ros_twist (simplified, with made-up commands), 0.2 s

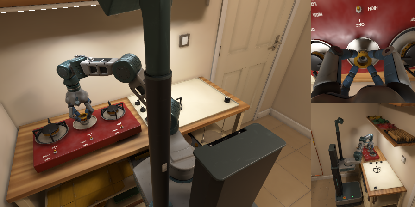R 518 321 119, 0 0 -100, 73 68 0, 45, tips 0 -34 155, 32 0 156, 0 31 155, -32 0 156. Base. Camera -341 304 711, 74 -35 -57, -45 -89 -3

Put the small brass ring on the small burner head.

twist: {linear: {x: -0.001, y: 0.004, z: -0.018}, angular: {x: 0.00, y: 0.00, z: 0.00}}
gripper: {position: 0.031}
thumb: {thumb_x: 0.000, thumb_y: 0.000, thumb_z: 0.000}
index: {index_x: 0.000, index_y: 0.000, index_z: 0.000}
middle: {middle_x: 0.000, middle_y: 0.000, middle_z: 0.000}
ring: {ring_x: 0.000, ring_y: 0.000, ring_z: 0.000}
cmd_vel: {linear: {x: 0.000, y: 0.000}, angular: {z: 0.00}}
